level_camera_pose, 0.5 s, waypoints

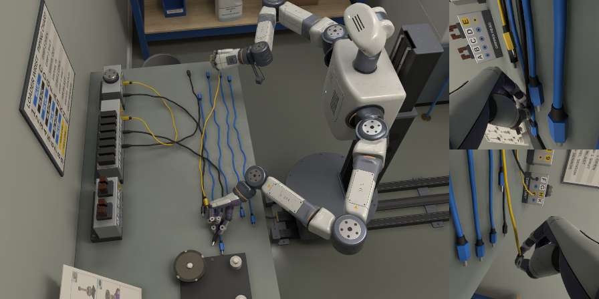R -56 1243 1291, -47 54 70, -86 -9 -50, 0, tips 14 37 124, 16 57 126, 6 44 66, -10 42 58, -22 41 53. L -45 1309 583, -18 54 -82, 96 -8 -27, 0, tips 12 -36 125, 16 -55 126, 7 -43 72, -10 -40 63, -21 -39 57. Base. Camera 1322, -1 82 57, 100 2 0
R486811573453554570414491450000t500500500i500500500m500500500r500500500l500500500 L489827396482554418596492473000t500500500i500500500m500500500r500500500l500500500 B500500500

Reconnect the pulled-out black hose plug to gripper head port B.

Rt501506498i501493498r500500499 L489825396482555418596492473000t504486496i503515495m500500495r500500495l500500497
